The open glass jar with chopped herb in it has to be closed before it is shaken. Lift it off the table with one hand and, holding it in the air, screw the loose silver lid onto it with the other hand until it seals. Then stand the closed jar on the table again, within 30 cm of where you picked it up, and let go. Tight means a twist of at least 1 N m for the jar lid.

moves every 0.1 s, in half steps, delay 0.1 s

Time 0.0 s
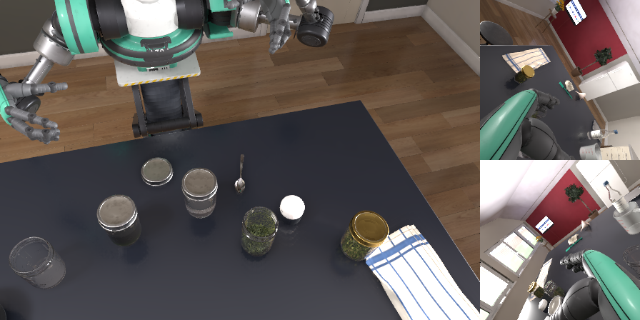C554 R418641383598513512512500401096t515488623i521606624m504606625r487607622l472604602e349706446 L517608416444513418420464548096t515512623i521394624m504394625r487393622l472396602e568660494

hold
R506508502497498508500 L501514492501498498500
R517524506494494517500 L504536478500494494500
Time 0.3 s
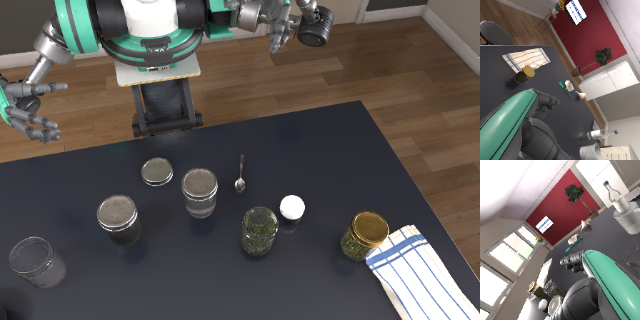C554 R418642383598515512513500401096t515488623i521606624m504606625r487607622l472604602e349706446 L517609416445513418420465548096t515512623i521394624m504394625r487393622l472396602e568661494

R526538509490492528500 L505558462501492492500
R535548510487490536500 L507572451501490490500
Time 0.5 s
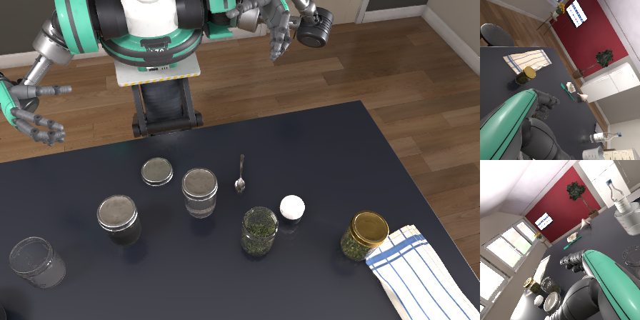C554 R420645383597521514515498401096t515488623i521606624m504606625r487607622l472604602e348705446 L517613413447515416418467546096t515512623i521394624m504394625r487393622l472396602e568662495

R542556513483488541500 L509582444502486488500
R548564515481486546500 L509590439501486485500
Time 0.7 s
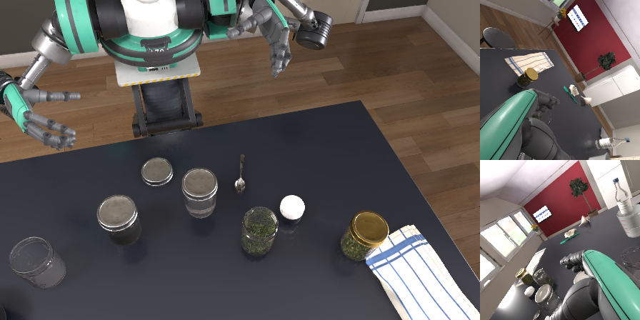C554 R425652385591539517521495402096t515488623i521606624m504606625r487607622l472604602e346702445 L519623406453518414414470541096t515512623i521394624m504394625r487393622l472396602e568666495

R549568517482486551500 L508596437501486485500
R549570517482486551500e490468480 L508598435501484485500e491532488
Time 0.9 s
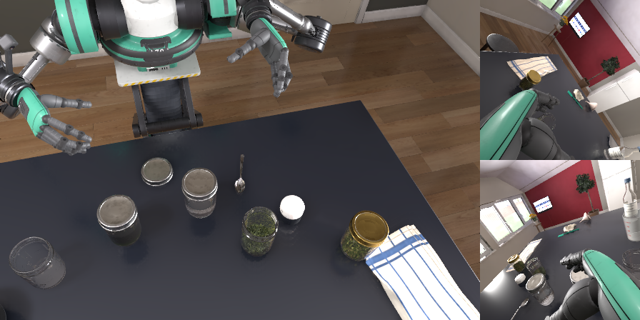C554 R430660387581556518527492404096t515488623i521606624m504606625r487607622l472604602e344699444 L520634399458521412410475537096t515512623i521394624m504394625r487393622l472396602e567670495

R551570518482486551500e499470474 L510596436500484487500e489530483
R553570519480484550500e507472469 L510596436502484488500e485534478
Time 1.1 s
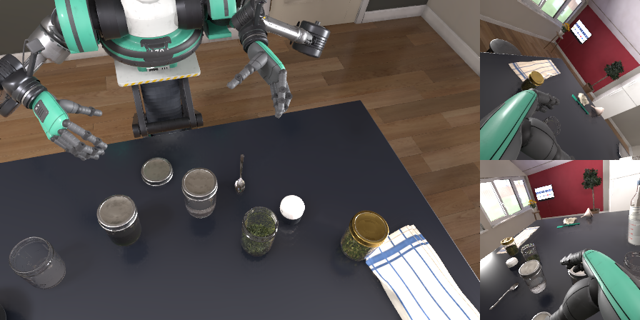C554 R433666389572567518532491406096t515488623i521606624m504606625r487607622l472604602e344697443 L521641393463523410408478532096t515512623i521394624m504394625r487393622l472396602e567672494

R553570519480484550500e517474464 L508596435503484486500e480538472
R553572519483486549500e529482460 L508598435501484485500e475538468
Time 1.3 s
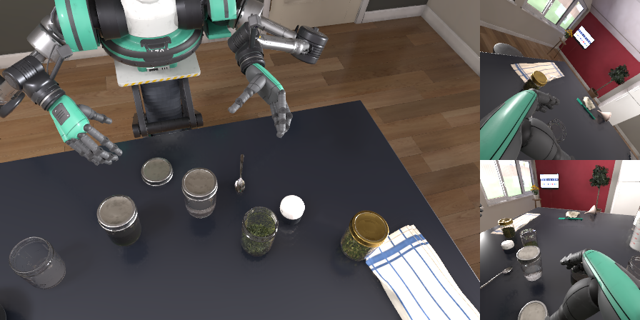C554 R438674390557580516539491408096t515488623i521606624m504606625r487607622l472604602e344694440 L523652387469525408405482527096t515512623i521394624m504394625r487393622l472396602e565675492

R553572519483486549500e541488455 L510598436501484485500e473540467
R555572520481486548500e550494454 L510598436501484485500e470540464
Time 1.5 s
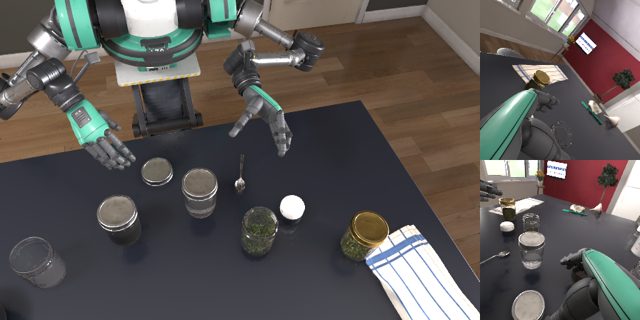C554 R443682392541590513545493411096t515488623i521606624m504606625r487607622l472604602e347692436 L524662380476527407403488521096t515512623i521394624m504394625r487393622l472396602e563679489

R549566517482486545500e555498458 L509588439500486487500e468534465
R543558517486488540500 L507580445501486490500e469530468
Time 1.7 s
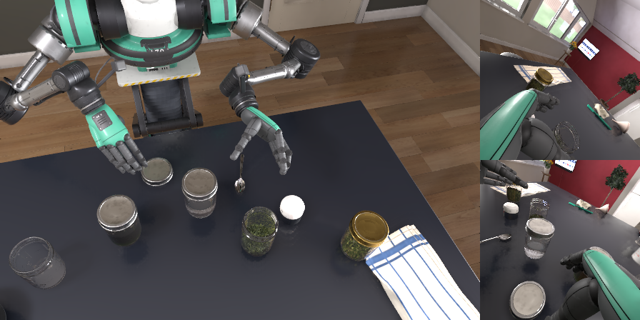C554 R449692394521598507552495415096t515488623i521606624m504606625r487607622l472604602e355691429 L526675371484529406401494515096t515512623i521394624m504394625r487393622l472396602e559685483

R535548515488490534500 L508566454501488492500e472524471
R529540513489492526500 L505556463501490492500
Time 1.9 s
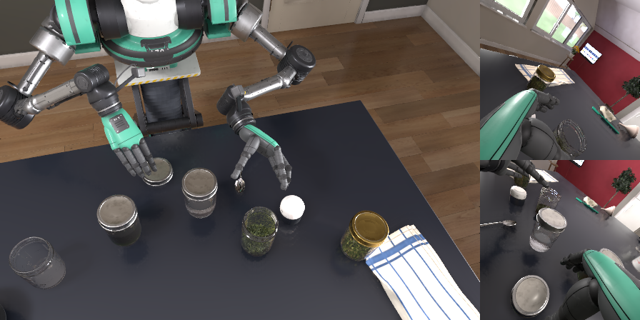C554 R451696396511599504555498417096t515488623i521606624m504606625r487607622l472604602e358691427 L526681367488530405401497511096t515512623i521394624m504394625r487393622l472396602e557686482

R518526509492494516500 L504536476
R507510505497498508500 L501514490
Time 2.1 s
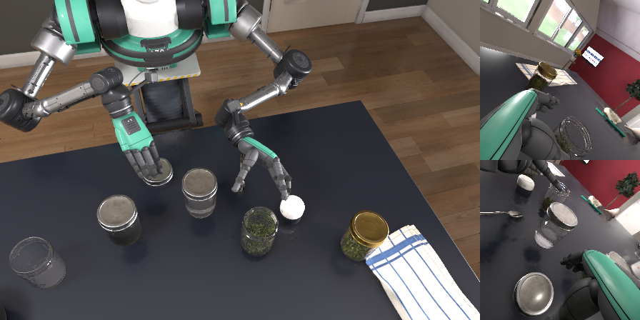C554 R454701397501600500558499418096t515488623i521606624m504606625r487607622l472604602e364692424 L527687363492531405400500508096t515512623i521394624m504394625r487393622l472396602e554689478

L501502498500498500500
R499500502500500500500 L499498502
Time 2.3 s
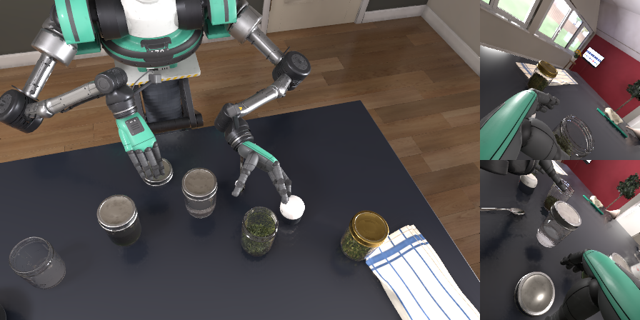C554 R454701397500600500558500418096t515488623i521606624m504606625r487607622l472604602e364691424 L527687363492531405400500508096t515512623i521394624m504394625r487393622l472396602e553690478

hold
R504506501 L500502487
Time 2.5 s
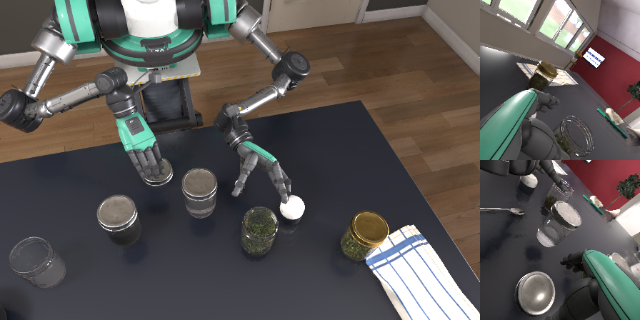C554 R454701397500600500558500418096t515488623i521606624m504606625r487607622l472604602e364692424 L527687363493531405400500508096t515512623i521394624m504394625r487393622l472396602e553690478

R507516505 L499508466
R510526508 L499514449501500498500
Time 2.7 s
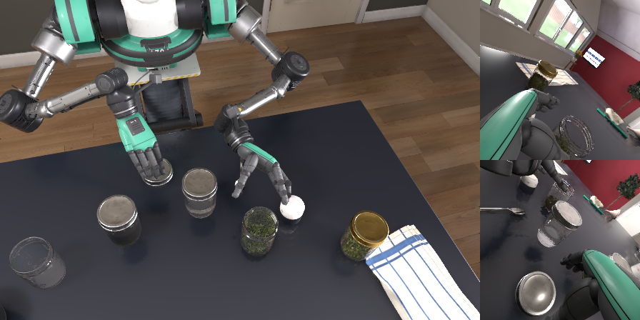C554 R455702397500600500558500418096t515488623i521606624m504606625r487607622l472604602e364692424 L528688360493531405400500508096t515512623i521394624m504394625r487393622l472396602e552690476

R510532508 L499518444e472498467
R510532508 L497524448e473498469
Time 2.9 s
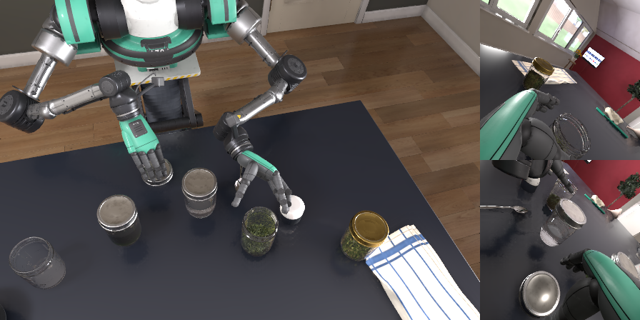C554 R456705398500600500558500418096t515488623i521606624m504606625r487607622l472604602e364693425 L528689355493531405400500508096t515512623i521394624m504394625r487393622l472396602e550690474

R507530505 L498528457
R505528504 L499534468
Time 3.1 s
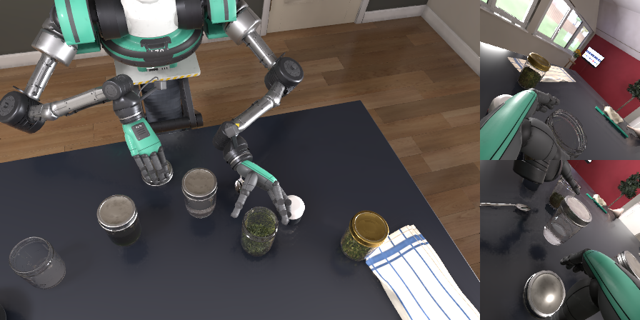C554 R457708399500600500558500419096t515488623i521606624m504606625r487607622l472604602e364694425 L527692350493531405400500508096t515512623i521394624m504394625r487393622l472396602e547690471

R501522503 L498538476
R499520502 L498540482e476526496
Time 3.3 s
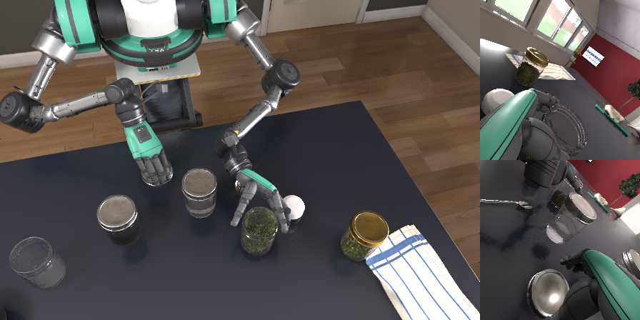C554 R457711399500600500558500419096t515488623i521606624m504606625r487607622l472604602e364695426 L527696346493531405400500507096t515512623i521394624m504394625r487393622l472396602e545691469

R500520500 L498538487e475528498
R500520500 L500536489
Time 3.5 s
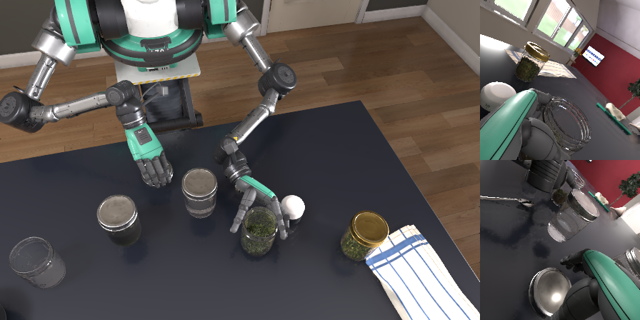C554 R457713399500600500558500418096t515488623i521606624m504606625r487607622l472604602e363696427 L527700345493531405400500508096t515512623i521394624m504394625r487393622l472396602e542693468

R500518500 L501530492
R500514500 L499522496e487516500
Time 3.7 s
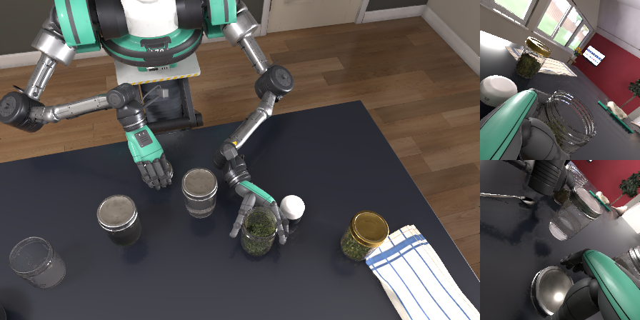C554 R457716399500600500558500419096t515488623i521606624m504606625r487607622l472604602e363697428 L527704343493531405400500508096t515512623i521394624m504394625r487393622l472396602e540696468

hold
L500502500
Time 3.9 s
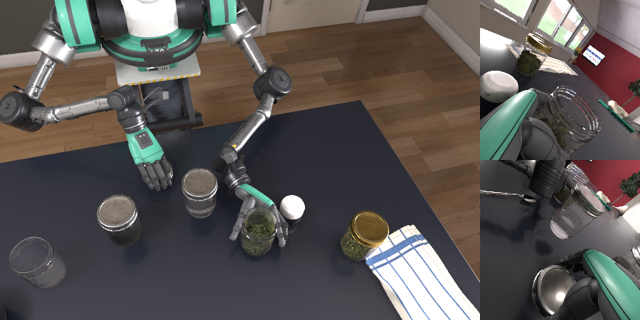C554 R457717399500600500558500419096t515488623i521606624m504606625r487607622l472604602e362697428 L527706343493531405400500508096t515512623i521394624m504394625r487393622l472396602e539697468

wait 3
Rt500503501i500497501m500497500r500497500l500498501 Lt500497501i500503501m500503500r500503500l500502501
Rt500505501i500495501m500495500r500495500l500497502 Lt500496501i500505501m500505500r500505500l500503502
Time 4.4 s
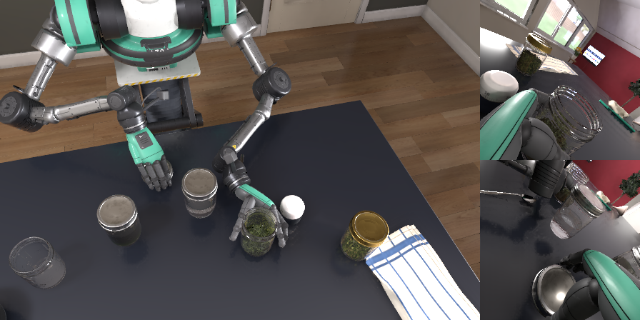C554 R457717399500600500558500419096t515488623i521606624m504606625r487607622l472604602e362697428 L527706343493531405400500508096t515512623i521394624m504394625r487393622l472396602e539697468

Rm500495500r500495500 Lt500495501m500505500r500505500
Rt500505501i500494500m500495500r500495500 Lt500496501i500506500m500505500r500505500
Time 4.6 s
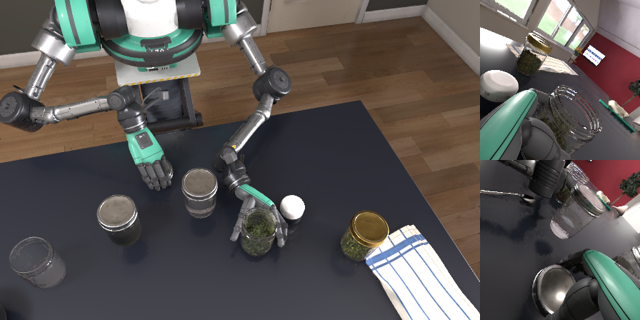C554 R457717399500600500558500419096t515492624i521602625m504603625r488603622l472602603e362697428 L527706343493531405400500508096t515509624i521398625m504397625r488397622l472398603e539697468

Rt500506500i500495500m500495500r500495500l500497502 Lt500494500i500505500m500505500r500505500l500503502
Ri500495500m500495500r500495500l500497502 Li500505500m500505500r500505500l500503502
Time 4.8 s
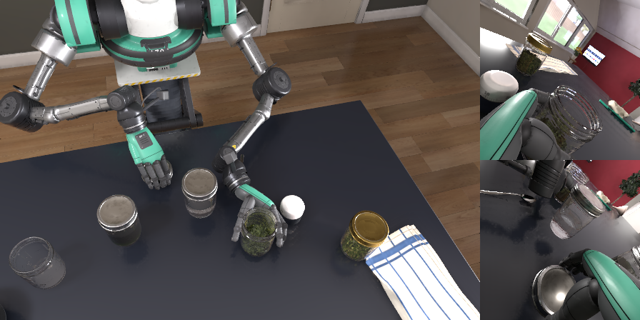C554 R457717399500600500558500418090t515494624i521598625m504600625r488600622l472601604e362697428 L527706343493531405400500508091t515507624i521401625m504400625r488400622l472399604e539697468

Rt500504500i500495500m500495500r500495500l500497502 Lt500496500i500506500m500505500r500505500l500503502
Rt500498500i500499500m500499500r500495500l500497502 Lt500496500i500505500m500505500r500505500l500503502
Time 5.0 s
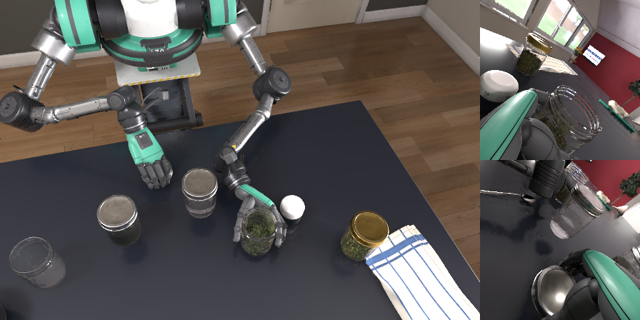C554 R457717399500600500558500419086t515496624i521596625m504597625r488596622l472598605e362697428 L527706343493531405400500508083t515502624i521405625m504404625r488404622l472402605e539697468

Rt500519501i500491501m500496500r500495500l500495502 Lt500495500i500505500m500505500r500505500l500504502
Rt501538499i499484501m500493500 Li500505500m500505500r500505500
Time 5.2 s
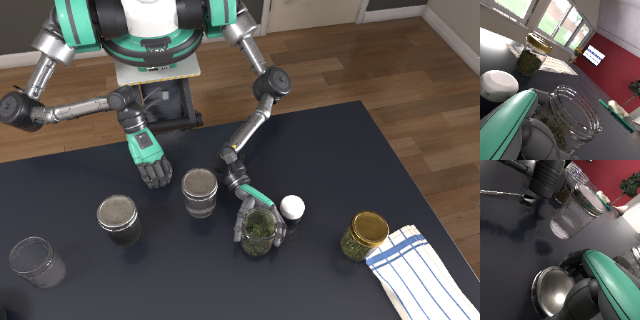C554 R457717399500600500558500419087t515495624i521596625m504597625r488594622l472597606e362697428 L527706343493531405400500508079t515501624i521408625m504406625r488406622l472403606e539697468

Rt502549495i499477501m500488500 Lt499500500i500506500m500505500r500505500l501505502
Rt503545495i499475501m500486500r500494500l500501500 Lt500502500i500506500m500505500r500505500l501504502
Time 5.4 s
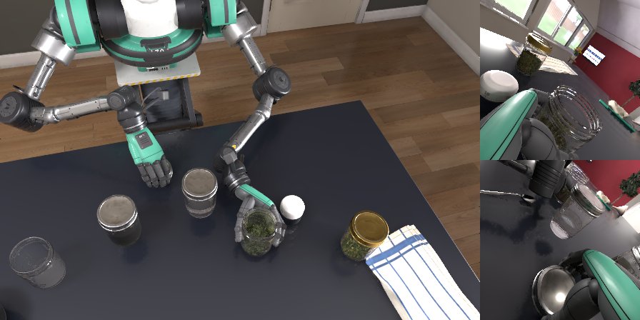C554 R457717399500600500558500419082t515500625i521596625m504597625r488593622l473591608e362697428 L527706343493531405400500508074t515498624i521411625m504409625r488408621l472405607e539697468

Rt503545494i499473500m501484499r500493500l500501500 Li500499500m500505500r500499500l500505502
Rt502544494i499472500 Li500498500m500505500r500499500l500504501
